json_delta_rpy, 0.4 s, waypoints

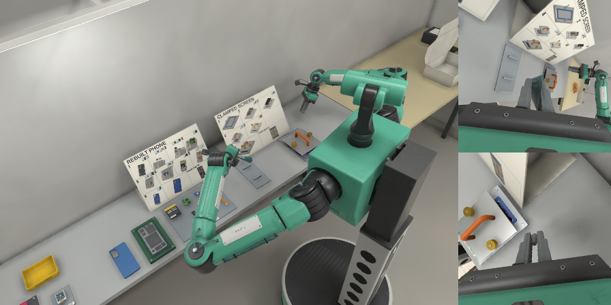R 579 -433 103, 12 40 -91, 77 -62 -17, 10. L 526 150 241, 33 -71 -62, -7 -67 73, 11. Base. Camera -288 865 1357, 54 -45 -71, -71 -70 -9

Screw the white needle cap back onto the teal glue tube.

{"right": {"position": {"x": -17.6, "y": 71.0, "z": 44.2}, "rotation": {"roll": 10.9, "pitch": -20.3, "yaw": 19.4}, "grip": 0.07}, "left": {"position": {"x": 23.7, "y": -104.6, "z": 7.9}, "rotation": {"roll": -28.8, "pitch": 2.8, "yaw": -3.9}, "grip": 0.09}, "base": {"forward": 0.0, "left": -0.1, "turn_left": 0.0}}
